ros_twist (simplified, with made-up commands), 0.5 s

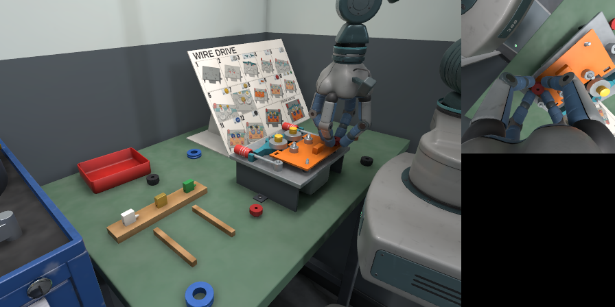R 281 -77 110, 0 0 -100, 99 -14 0, 23, tips 0 -21 158, 21 0 158, 0 21 158, -22 0 158. Base. Camera 133 524 364, 52 -72 -45, -82 -58 -1

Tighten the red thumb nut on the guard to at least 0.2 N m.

twist: {linear: {x: 0.000, y: 0.000, z: -0.001}, angular: {x: 0.00, y: 0.00, z: -1.69}}
gripper: {position: 0.003}
thumb: {thumb_x: 0.000, thumb_y: 0.057, thumb_z: -0.034}
index: {index_x: -0.073, index_y: 0.000, index_z: -0.055}
middle: {middle_x: 0.000, middle_y: -0.077, middle_z: -0.057}
ring: {ring_x: 0.081, ring_y: 0.000, ring_z: -0.057}
cmd_vel: {linear: {x: 0.000, y: 0.000}, angular: {z: 0.000}}
